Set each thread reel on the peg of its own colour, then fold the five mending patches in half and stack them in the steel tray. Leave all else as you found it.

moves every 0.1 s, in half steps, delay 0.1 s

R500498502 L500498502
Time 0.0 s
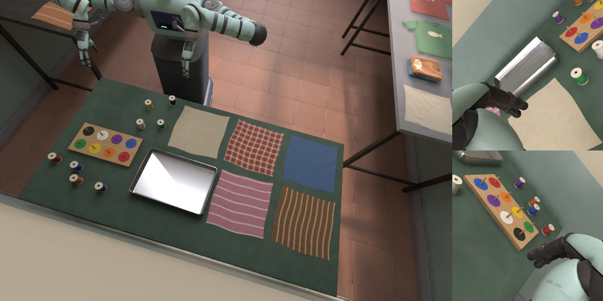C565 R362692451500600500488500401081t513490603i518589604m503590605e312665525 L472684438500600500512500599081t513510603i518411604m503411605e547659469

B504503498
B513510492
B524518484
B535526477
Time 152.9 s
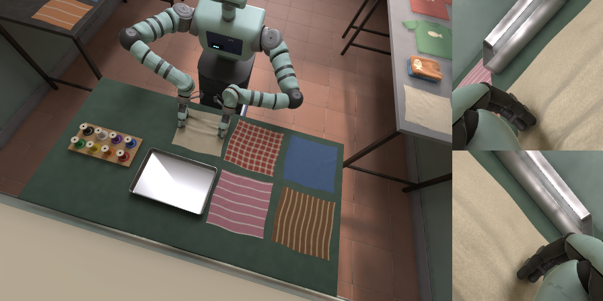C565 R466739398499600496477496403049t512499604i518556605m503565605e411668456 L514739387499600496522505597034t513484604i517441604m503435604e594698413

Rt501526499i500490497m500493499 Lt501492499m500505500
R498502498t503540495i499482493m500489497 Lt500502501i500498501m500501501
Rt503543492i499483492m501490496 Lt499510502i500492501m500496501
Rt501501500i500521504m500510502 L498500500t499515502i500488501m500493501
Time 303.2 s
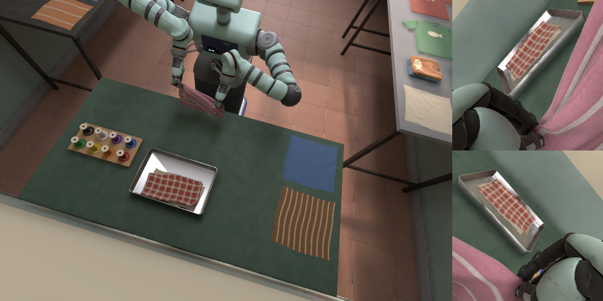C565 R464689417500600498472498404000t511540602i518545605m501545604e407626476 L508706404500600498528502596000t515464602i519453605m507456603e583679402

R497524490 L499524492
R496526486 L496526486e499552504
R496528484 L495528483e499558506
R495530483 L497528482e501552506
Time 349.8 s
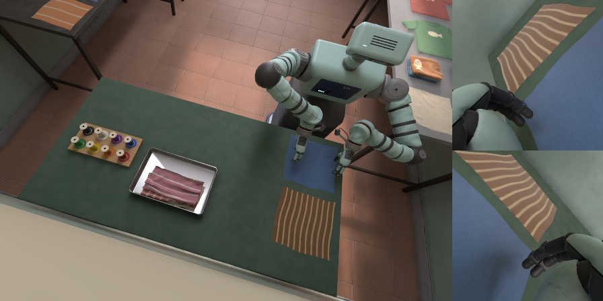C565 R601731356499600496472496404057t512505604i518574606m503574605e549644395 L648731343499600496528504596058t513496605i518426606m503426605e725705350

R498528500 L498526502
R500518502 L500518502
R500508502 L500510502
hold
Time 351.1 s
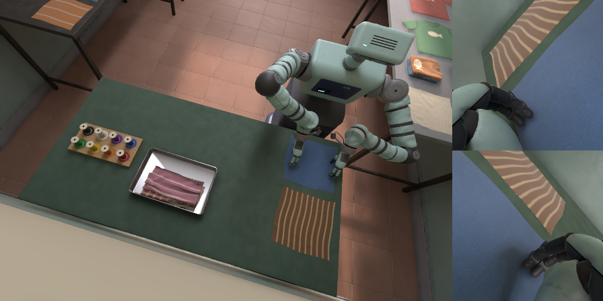C565 R601739356499600496472496404057t512505604i518574606m503574605e551650391 L648738343499600496528504596058t513496605i518426606m503426605e727713353

Rt502499501
L500502502
Rt502499501
Rt501502500i500499500m500499500
R500502502t501510500i499494500m501497500 Lt500491500i500505500m500503500
Rt501501500i500499500m500499500 Lt500499500i500501500m500502500
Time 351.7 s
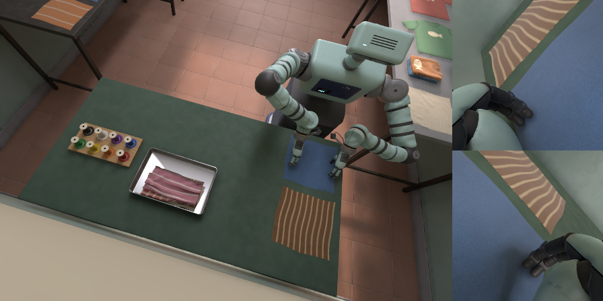C565 R601739356499600497472497404056t512505605i518574606m503574605e550650391 L648739343499600496528504596058t513496605i518426606m503426605e727713353

Rt501511500i500493500m500495500 L500500500t500492500i500504500m500503500
R498504500t501501500i500500499m500498500 Lt501481498i500510499m500506499
Rt501506500i500496500m500498500 Lt500499500i500499500m500501500
Rt501502500i500502500m500501500 Lt501486499i500507499m500506500
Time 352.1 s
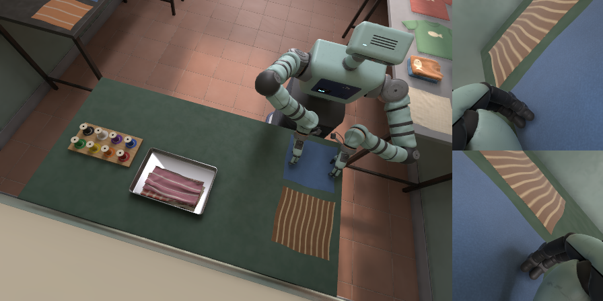C565 R601739356499600497472497404050t512506605i518568605m503570605e550650391 L648739343499600497528504596049t513493605i518432606m503430605e727713353

Ri500502500 L498502500t500503500i500496500m500498501
R500502500 Lt500503500i500497500m500498500
Rt501503500 Lt500504500
hold
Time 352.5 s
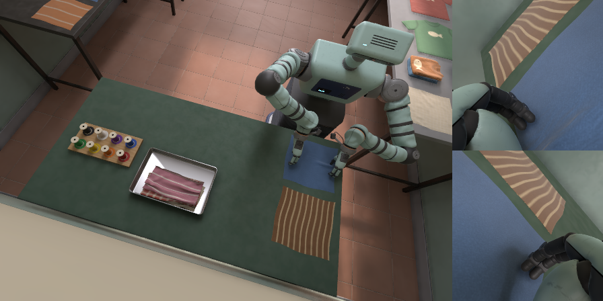C565 R601739356499600497472497404052t512506605i518570605m503571605e550650391 L648739343499600496528504596047t512490604i518432605m503431605e726713353

Rt501504500 Lt501503500
Rt501502500i500499500 Lt501498500i500502500m500501500
R500504500t501510500i500494500m500497500 Lt501492500i500505500m500503500
Rt500503500i500498500m500498500 Lt501497500i500501500m500501500
R498502500t501510500i500495500m500497500 Lt501500500m500501500
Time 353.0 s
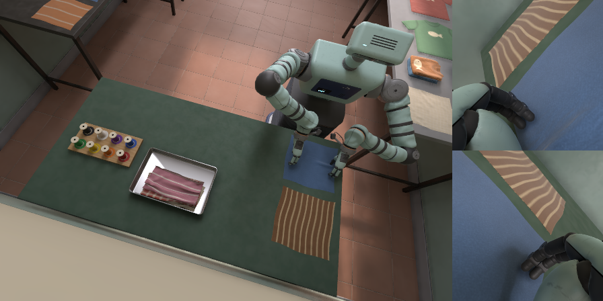C565 R601739356499600497472496404051t512506604i518569605m503570605e550650391 L648739343499600496528504596047t512490604i518432605m503430605e726713353

Rt502521498i500489499m500494499 L500502500t501498500i500501500
Rt501504500i500499500m500499500 Lt501492500i500506500m500503500
Rt501517498i500492499m500494499 Lt500497500i500501500m500501500
Rt500499500i500506500m500501500 Lt501489499i500505499m500504499
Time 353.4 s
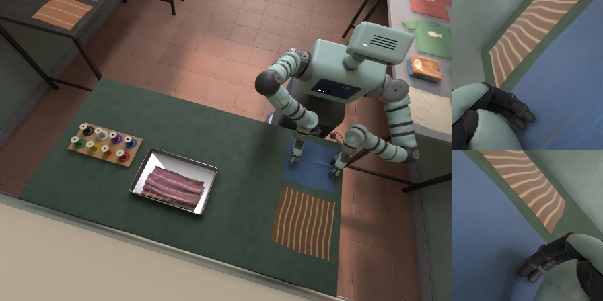C565 R601739356499600497472496404038t513512604i518561605m503565605e550650391 L648739343499600496528504596044t512490604i518434606m503432605e726713353

R500504500t500502500i500500501m500499500 Lt501500500i500500499m500502500
Ri500505501 Lt501493500i500505500
Ri500499500 Lt501482497i499510498m500504499
Rt501508500i500495499m500498500 Lt500495500i500500501m500503500
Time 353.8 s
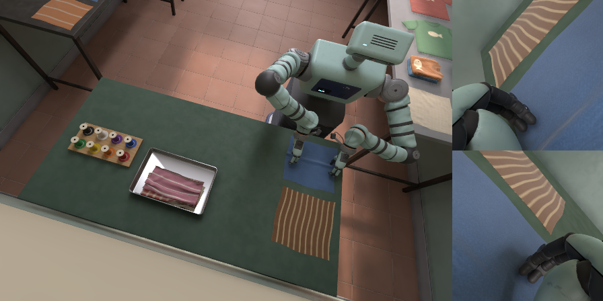C565 R601739356499600496472496404038t512513604i518563606m503564605e550650391 L648739343499600496528504596041t512489604i518437605m503435605e727713353

Rt501502500i500499499 Lt501485498i500506499m500505499
R498502500t501506500i500496500 L500502500t500501501i500495501m500500501
Rt502516497i500491498m500495499 Lt500500501i500499500
Rt500502500i500501500m500500501 Lt501495499i500502500m500501500
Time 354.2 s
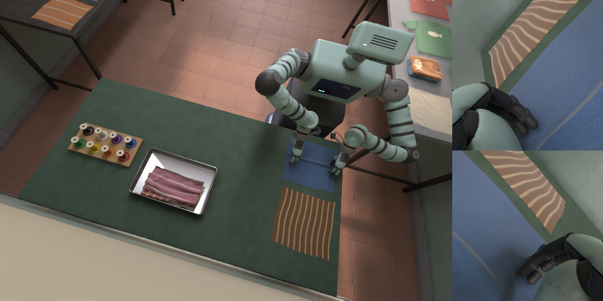C565 R601739356499600496472496404035t512514604i518560605m503563605e550650391 L648739343499600496528504596030t512483604i518443605m503439604e727713353

Rt501515497i500495499m500496499 Lt500499500i500499500m500501500
Rt500499501i500505502m500500501
R500502500i500502501 Li500499500m500499500
R500502500t500505500i500498500m500498500 Lt501491499i500506499m500502500
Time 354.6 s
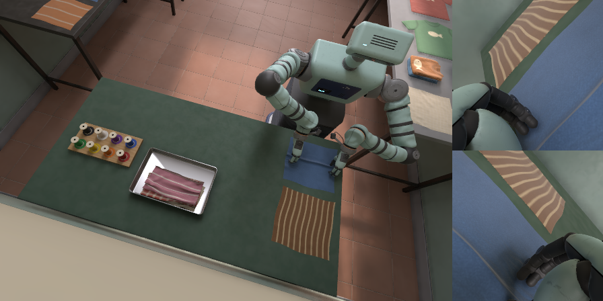C565 R601739356499600496472496404024t513521604i518556605m503559605e550650391 L648739343499600496528504596031t513483604i518441605m503439605e727713353

Rt500500501i499500500m500499500 Lt500498500i500501500
R500504500i500501500m500499500 Lt501491499i500503500
Lt502478494i500510497m500506498
Rt500499500 Lt500498500i500499500m500501500
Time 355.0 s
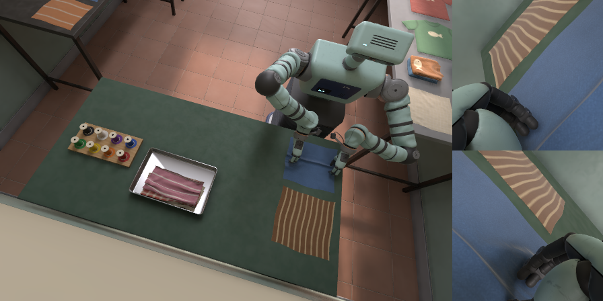C565 R601739356499600496472496404025t512521605i517558605m503559605e550650391 L648739343499600496528504596028t513483604i518443605m503441605e727713353

Rt501502500i500498500m500499500 Lt501492498i500504499m500504499
Rt501509498i500494499m500497499 Lt499507502i500495502m500500501
Rt502516496i500490498m500495499 Lt500501501i500500501
Rt502521494i499488497m500494498 L500502500t499506502i500496501
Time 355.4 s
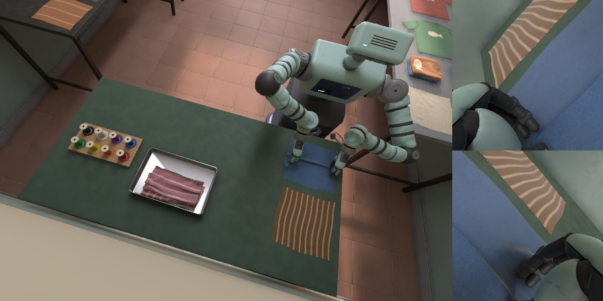C565 R601739356499600496472496404024t512521604i518556605m503558605e550650391 L648739343499600496528504596014t513473603i518447604m503444604e727713353

R500502500t503524492i499488496m500493498 Lt500501501i500501500m500501500
R500500500t499493503i500506502m500501501 L500502502t501489497i500508498m500505499
R500502502t499493502i500503501m500501501 Lt502480492i499515494m500508497
R500502502t500498501i500498500m500499501 L500500502t502481493i499513496
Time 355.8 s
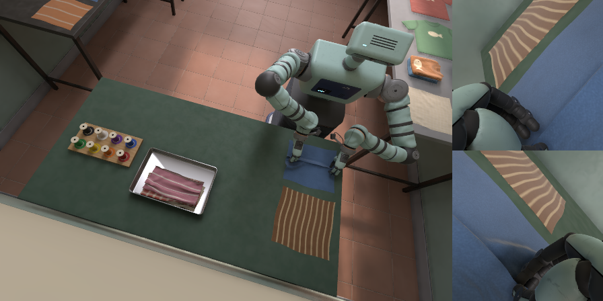C565 R601739356499600496472496404002t513536601i517548603m503551604e551650390 L648739343499600496528504596013t513472603i518448604m503445605e727713353

Rt500499500i500498500m500499500 Lt501492497i500505498m500503499
Rt500497502i500500501m500500501 L500500500t500497500i500503500m500499501
R500504502 Lt500501501i500502500m500498502
Rt500496502i501501501 L500502502t500503502i500501501
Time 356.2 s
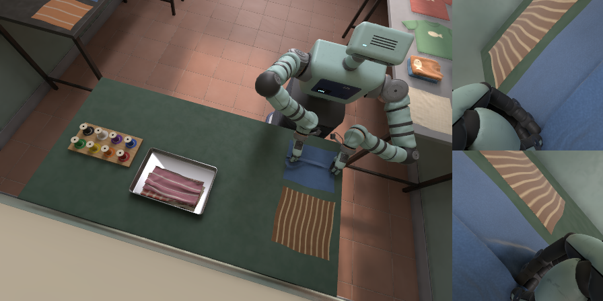C565 R601739356499600496472496404004t513533602i517548604m503551604e551650390 L648739343499600496528504596000t513463601i517452603m503451603e727713353

Lt500504502
Lt500505502i501500500
R500504502 Lt500505502i500499500
Rt499494502i500503501 Lt499507502i500497501m500499501
R500502502m500500501 L498502502t499506502i500498501
Rt499493502i500504501 Lt500499500i500501500m500500501
R500504502t499492502 Lt501494498i500505498m500502499
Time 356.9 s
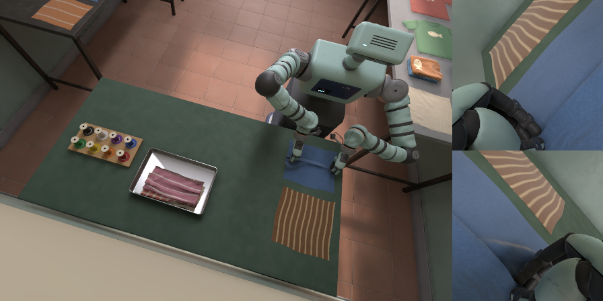C565 R601739356499600496472496404004t513533603i517549605m503551605e551650390 L648739342499600496527505596003t513466602i517453604m503450604e727713353

Rt499491502i500504501m500500501 Lt501493498
Rt500498501i501500500m500499500 Lt502486494i500510496m500505498
R500502502t501509497i500493498m500496499 Lt503477488i499517492m500507497
Rt502519492i499486495m500493497
Rt503521490i499485494m501492496 Lt503479489
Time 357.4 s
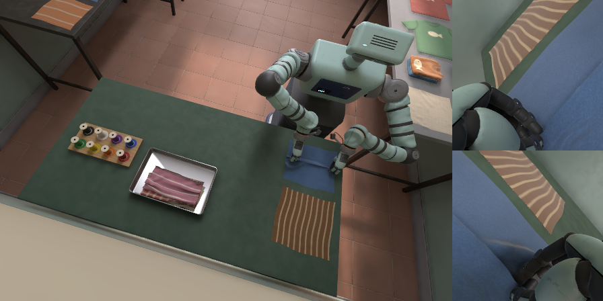C565 R601739356499600496472495404000t513535602i518547604m503550605e551650390 L648739343499600496527504596000t513463602i519453604m503455602e727713353

R500502502t504528483i499480489m501489495 Lt504473484i496520490m501506498
R500504502t505530481i498478488m501491496 Lt505472482i496522488m501507497
Rt505529481m500491496 L502502500t505472482i496523488
Rt506529481i498478488 Lt505480486m500507497
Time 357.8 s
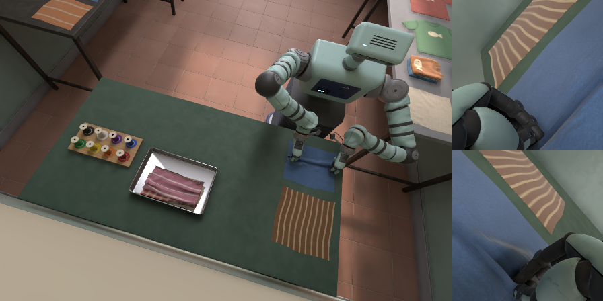C565 R601739356499600496472495404000t512538602i518546604m504546603e551650390 L648740342499600496527504596000t512454598i518460602m504457602e727714354

Ri498478488m500490495
R500498502500500500500i498478488 L500496502t501510506i500496503m500499503
Rt507529481m501489495 Lt501510507i500496504m500500503
R500498502i498478487 Lt501508506i500497503m500501503
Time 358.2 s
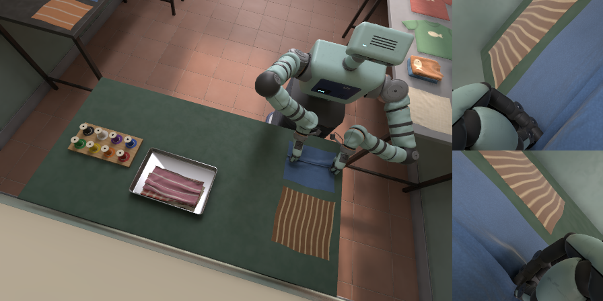C565 R601739355499600495472495404000t511539602i518545604m504546604e551650390 L648739342499600496528504596000t512455600i518460603m503457603e727713353

Lt501504504i500501501m500503502
Rt506530480i498478487 Lt501502502i500503499m500504500
Lt502496499i499506498m501503499
Rm498487493 Lt504479490i497518491m501509495
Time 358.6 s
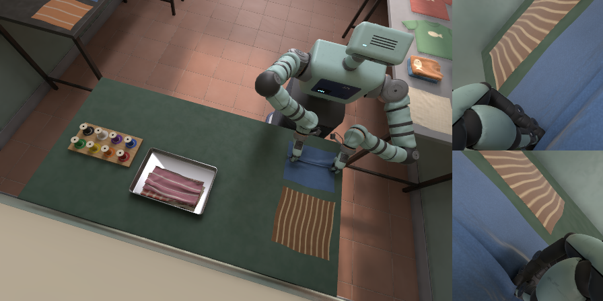C565 R601739356499600496472495404000t512539602i518544604m506547605e551650390 L648739342499600496528505596000t512457603i519458605m503459605e726713353

Rt506529481 Lt505474485i496522489m501511494
R500500502t505522488i498484492m498489495 Lt503483491i497516492m500507496
R500504502t503506498i499494498m498495498 Lt501500499i499504498m499500499
Rt502494502i500502501m498499500 Lt500512501i499495500m499494500
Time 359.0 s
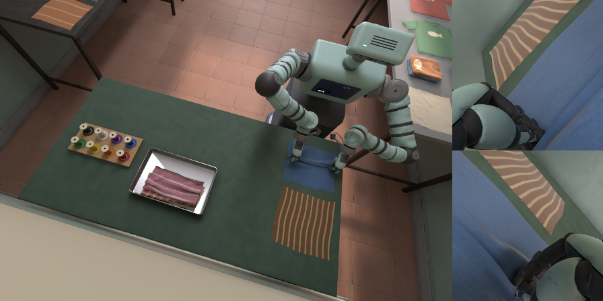C565 R601739355499600495472495404000t511539602i518544604m505547605e551650391 L648739342499600496528505596000t512455603i519459605m504460605e727713353

R498506502t502492503i499503501m499500500 L501504504t501513502i499493501m500493501
Rt503491503 Li499494500
R498504502t504493502i500503501m500500501 L500502502i499494500
Rt504492502i500503501 Lm500496501
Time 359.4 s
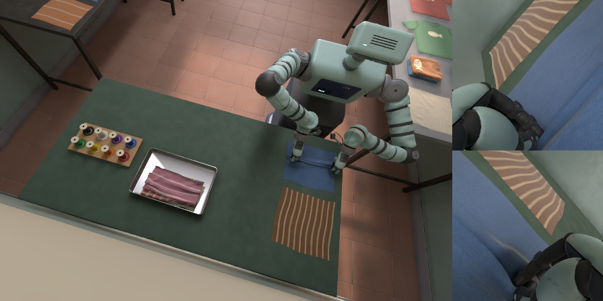C565 R602739355499600495472495404000t510535603i518545605m503547605e551650390 L648739343498600496528505596000t512457601i518455604m503456604e727713353

Rt505492503i500504501 L500502500t501512503i499495501
R498506502t505492503 Lt501508502i499496501m500496501
Rt503497502i500499501m500498501 Lt501503502i500497501m500500501
R498504502t501502501i500495500m500495500 Lt501501502i500501501m500503501
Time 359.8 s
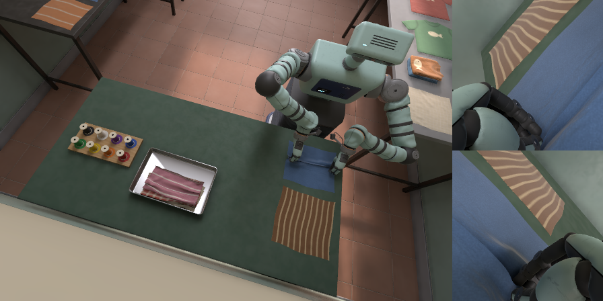C565 R601739355499600495472495404000t512534604i518548605m504547605e551650390 L648739342498600496528505596000t512464603i517453604m504454604e727713353

Rt501503501i500494500 Lt501500502
Rt501505500i500493498m500499499 L500504502t500498501i501503500m500504500
Rt501506500i500495499m500498499 Lt500497500i501505500m500505500
Rt503518493i499487495m500492497 L501504504t500496500i500505500m500501500
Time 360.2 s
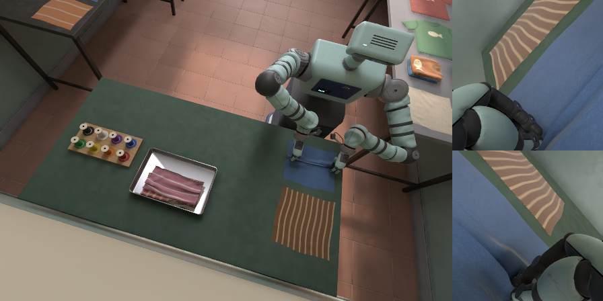C565 R601739355499600495472495404000t512535605i518544606m504546606e550650391 L648739342498600496528505596000t512462605i518453605m503456606e727713353

R500506502t505531483i497477489m501487494 Li500506499m500500499
R500504502t507543473i495470482m501482490 L501504504i499507498
Rm500482490 Lt501490497i499508497m500504499
Lt503475488i498518492m501509496
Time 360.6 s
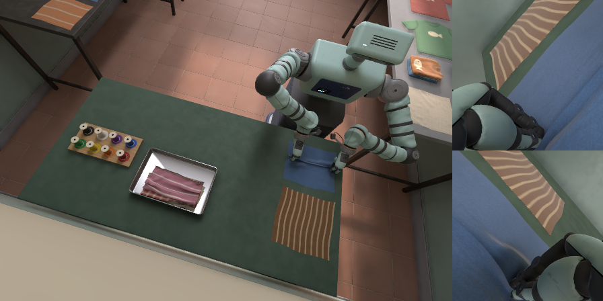C565 R601739356499600495472495404000t511538605i518540605m504544606e551650391 L648739342499600496528505596000t512461605i518456606m503456605e727713353

L500502502t506463477i497525486m501514493
Lt508463474i497526484m501514492
Lt508465475
hold
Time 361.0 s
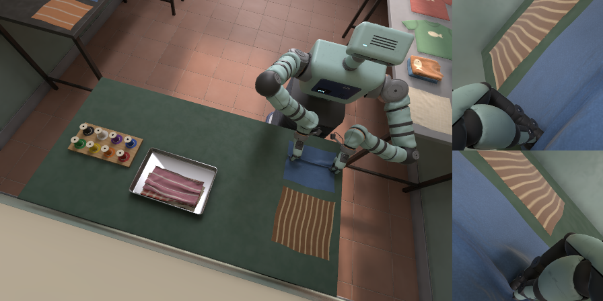C565 R601739355499600495472495404000t511538605i518540605m503544606e551650391 L648739342499600496528505596000t511455603i518460605m503458605e727713353

Lt508467476
Lt508468477i497522486
hold
hold
Lt508470478
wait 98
Ri496475484
hold
hold
hold
hold
hold
hold
hold
hold
hold
hold
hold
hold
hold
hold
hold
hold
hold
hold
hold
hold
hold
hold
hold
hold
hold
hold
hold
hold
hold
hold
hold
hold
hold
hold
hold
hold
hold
R498500502 L498498502
R498498502 L498494502
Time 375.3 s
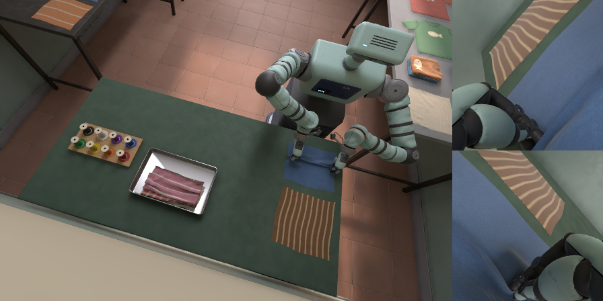C565 R601739355499600495472495404000t510538605i518539605m503544606e551650391 L648739342499600496528505596000t511450601i518462603m503459605e727713353

R498494502 L498488500502500500500
R498490502 L498484500
R498486502 L498482502
R500484502502500500500 L498480502502500500500t508472480i497520487
